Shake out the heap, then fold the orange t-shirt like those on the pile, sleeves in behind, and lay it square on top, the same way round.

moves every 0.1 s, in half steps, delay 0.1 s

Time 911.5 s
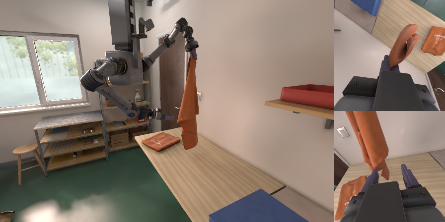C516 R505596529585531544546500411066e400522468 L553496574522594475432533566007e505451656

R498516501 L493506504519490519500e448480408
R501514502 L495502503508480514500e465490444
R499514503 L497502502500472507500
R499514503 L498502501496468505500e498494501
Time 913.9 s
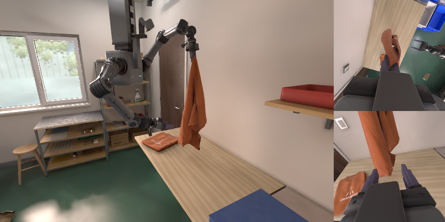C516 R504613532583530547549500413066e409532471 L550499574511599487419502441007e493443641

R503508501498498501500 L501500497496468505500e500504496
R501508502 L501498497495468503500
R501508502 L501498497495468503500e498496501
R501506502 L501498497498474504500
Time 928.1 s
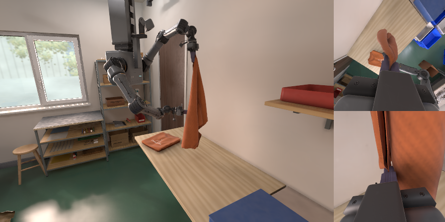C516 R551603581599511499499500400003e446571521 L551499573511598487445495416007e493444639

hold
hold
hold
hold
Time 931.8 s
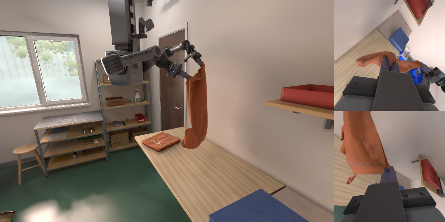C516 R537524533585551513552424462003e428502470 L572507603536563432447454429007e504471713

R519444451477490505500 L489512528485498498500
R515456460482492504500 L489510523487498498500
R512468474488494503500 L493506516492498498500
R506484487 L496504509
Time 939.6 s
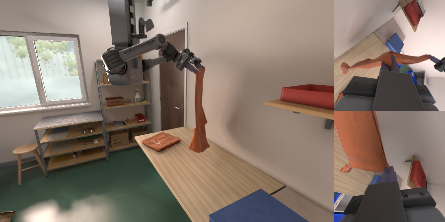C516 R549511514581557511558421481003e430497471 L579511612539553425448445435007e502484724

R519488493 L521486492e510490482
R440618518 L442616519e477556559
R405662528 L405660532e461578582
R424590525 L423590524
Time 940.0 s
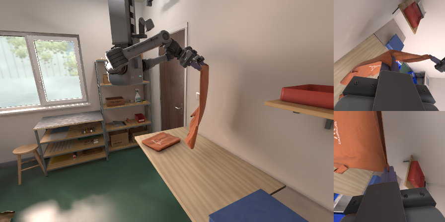C516 R549516515581557510558421481003e434495473 L579516612539553425448446434007e504481719

R453518515 L453518515
R478478506 L481478507
R494462501 L495462503
R500454500e508472505 L500454500
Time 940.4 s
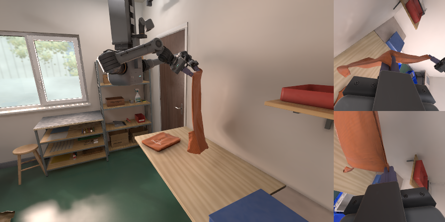C516 R540519517581557510558421481003e425499469 L570519614539553425448446434007e499487728

R500460500 L500458500
R500478500 L500476500
hold
hold
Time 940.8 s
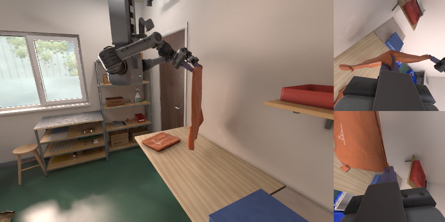C516 R540513518581557510558421481003e426495470 L570512614539553425448446434007e499485727

hold
hold
hold
hold
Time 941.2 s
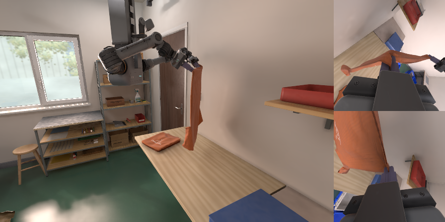C516 R540513517581557510558421481003e426495470 L570512614539553425448446434007e499485727

hold
hold
hold
R500498500
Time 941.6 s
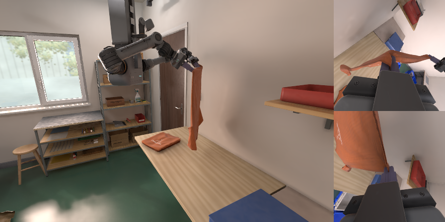C516 R540513517581557510558421481003e426495470 L570512614539553425448446434007e499485727

hold
hold
hold
hold
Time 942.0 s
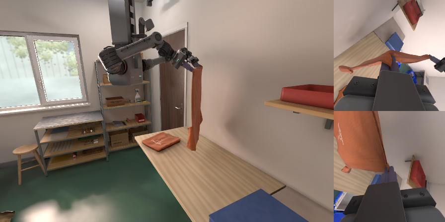C516 R540513517581557510558421481003e426495470 L570512614539553425448446434007e499485727

hold
hold
hold
hold
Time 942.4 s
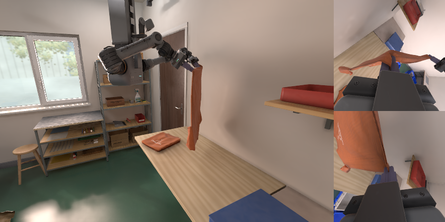C516 R540513517581557510558421481003e426495470 L570512614539553425448446434007e499485727

hold
hold
hold
hold
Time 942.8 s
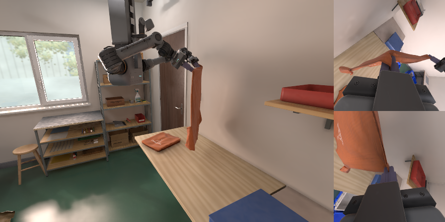C516 R540513517581557510558421481003e426495470 L570512614539553425448446434007e499485727

hold
hold
hold
hold
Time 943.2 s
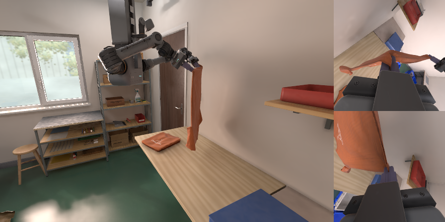C516 R540513517581557510558421481003e426495470 L570512614539553425448446434007e499485727

hold
hold
hold
hold
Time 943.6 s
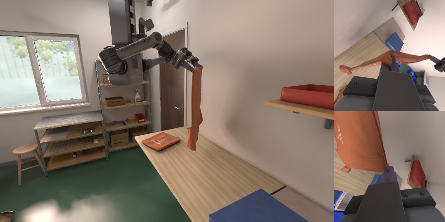C516 R540513517581557510558421481003e426495470 L570512614539553425448446434007e499485727

hold
hold
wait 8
B501500498
B505499491
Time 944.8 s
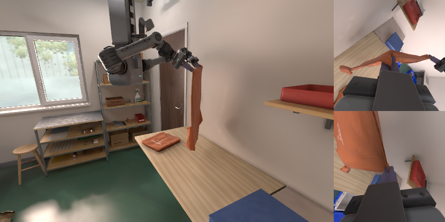C516 R540513517581557510558421481003e426495470 L570512614539553425448446434007e499485727

B512498478
B520496463
B528495451
B533494441
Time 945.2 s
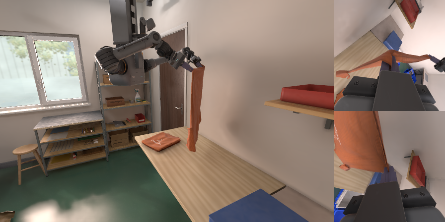C516 R538513507582557505557421477003e421495467 L574512602534553422444446438007e510485719

B537492434
B539491429
B540491427
B539492429
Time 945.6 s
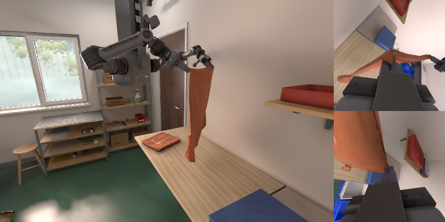C516 R529513476581557489551421467003e406495460 L583512562518553417433446450007e543485689

L500500500 B537492433
B533493439
B528494448
B522496460
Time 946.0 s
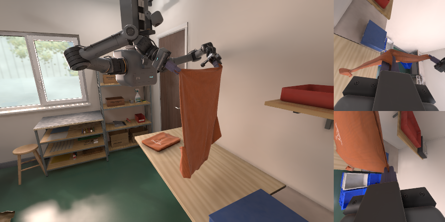C516 R512513446577557473543421457003e389495455 L583512519501553415424446465007e570485652

B515497474
B507499487
hold
hold
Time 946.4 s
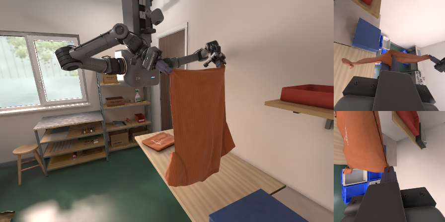C516 R503513434575557466539421454003e381495454 L580512500493553415421446472007e579485634

hold
hold
hold
hold
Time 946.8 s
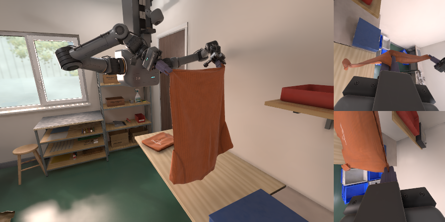C516 R503513434575557466540421453003e381495454 L580512501494553415421445472007e579485634

hold
hold
hold
hold
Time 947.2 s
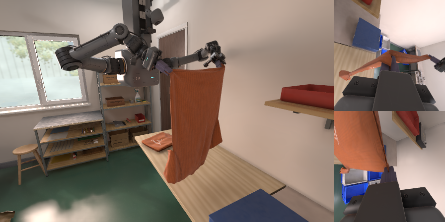C516 R503513434575557466540421453003e381495454 L580512501494553415421446472007e579485634

hold
hold
hold
hold
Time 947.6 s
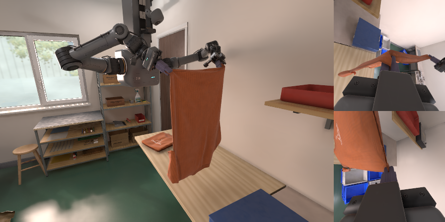C516 R503513434575557466540421453003e381495454 L580512501494553415421446472007e579485634

hold
hold
hold
hold
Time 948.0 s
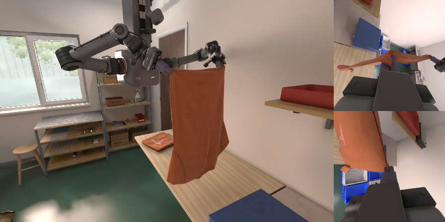C516 R503513434575557466540421453003e381495454 L580512501494553415421446472007e579485634

hold
hold
hold
hold
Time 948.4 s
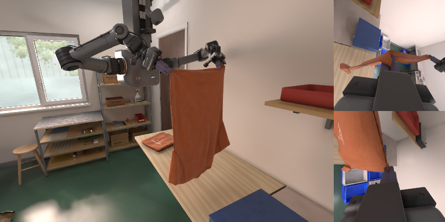C516 R503513434575557466540421453003e381495454 L580512501494553415421446472007e579485634

hold
hold
hold
hold
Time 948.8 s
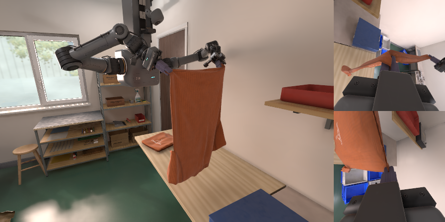C516 R503513434575557466540421453003e381495454 L580512501494553415421446472007e579485634

hold
hold
hold
hold
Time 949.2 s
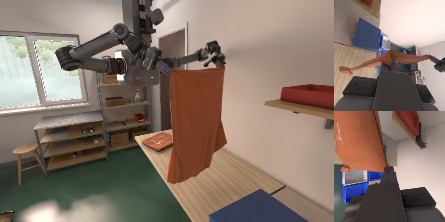C516 R503513434575557466540421453003e381495454 L580512501494553415421446472007e579485634

hold
hold
hold
hold
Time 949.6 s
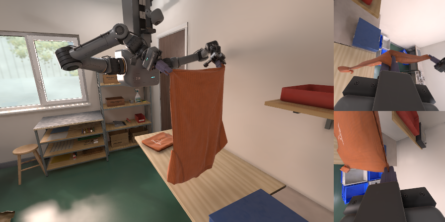C516 R503513434575557466540421453003e381495454 L580512501494553415421446472007e579485634

hold
hold
hold
hold
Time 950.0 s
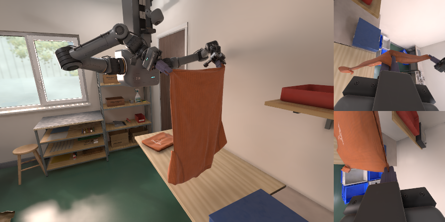C516 R503513434575557466540421453003e381495454 L580512501494553415421446472007e579485634

hold
hold
hold
hold
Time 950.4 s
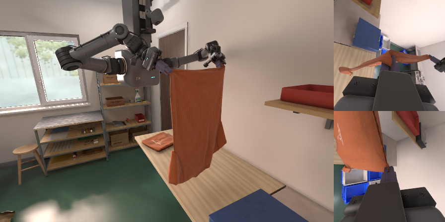C516 R503513434575557466540421453003e381495454 L580512501494553415421446472007e579485634

hold
hold
R508502498500502500500 L509502495
R516506495 L520506487499498498500
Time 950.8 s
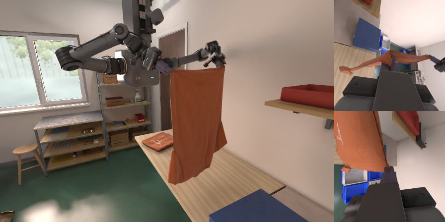C516 R503513434575557466540421453003e381495454 L580512501494553415421446472007e579485634

R526510493499504498500 L534510479498496497500
R533514492499508498500 L545514475500494496500
R536516490499508498500 L550516471500494496500
R538514489499508498500 L550514471500494496500
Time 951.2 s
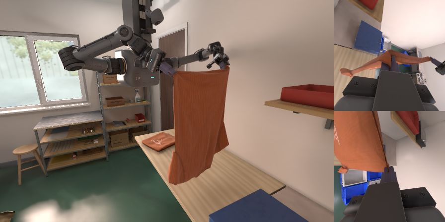C516 R508515433574557463537420452003e387495453 L587515497497553415421447470007e580485630

R538514489499508498500 L549514472500494496500
R538514489499508498500 L548514471498494497500e502492468
R536516490499508498500 L550516471498494497500e502494468
R536514490499508498500 L550514471500494496500
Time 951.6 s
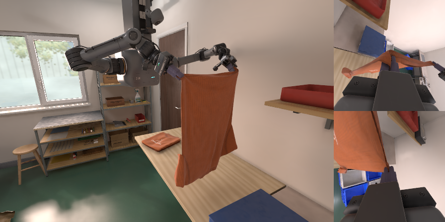C516 R517518430572556459534420451003e395496452 L597518490501552415421449467007e581484623

R536514490499506498500 L549516472500494496500
R536514490499506498500 L549514472500494496500
R536516490499508498500 L549514472500494496500
R538514489499508498500 L548514471500492496500
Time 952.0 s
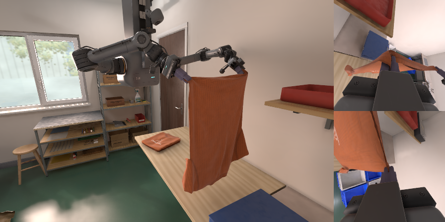C516 R525522428570555455531419450003e403497451 L608521484506552415421451464007e581485616

R536514490499508498500 L549516472498492497500
R536514490499508498500 L550516471498494497500
R536514490501506497500 L549514472500494496500e496502455
R536514490500506500500e538498505 L548514471500494496500e493502455
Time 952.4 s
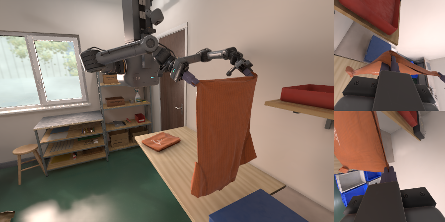C516 R533525426568554450527419448003e412498451 L619525477512551415421453460007e581487607

R536516490500508500500e537494508 L549514472500494496500
R536514490499508498500e539502506 L550516471500494496500
R536514490499508498500 L549514470500494496500
R534516491499508498500 L547516473500494496500
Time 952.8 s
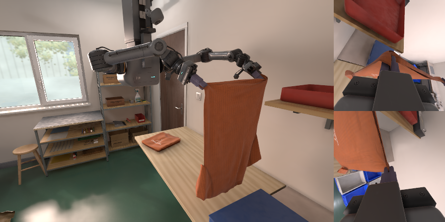C516 R541528423565554447524419447003e421498453 L630528471517551415422455457007e580488596

R528508492 L539506479498494497500
R519508493499504498500 L527508486499496498500
L512506493
hold
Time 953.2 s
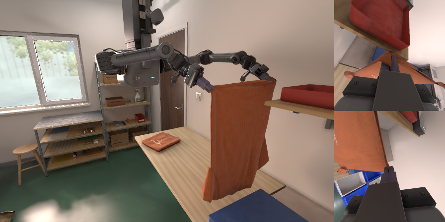C516 R547531422563553444521418447003e428500454 L638531466520550416422456455007e577492586

hold
hold
hold
hold
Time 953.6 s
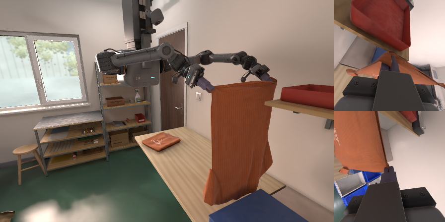C516 R547531422563553443521418447003e428500454 L639531466521550416422456455007e577492586

hold
hold
hold
hold
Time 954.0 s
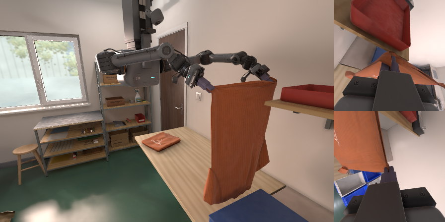C516 R547531422563553443521418447003e428500454 L639531466521550416422456455007e577492586

hold
hold
hold
hold
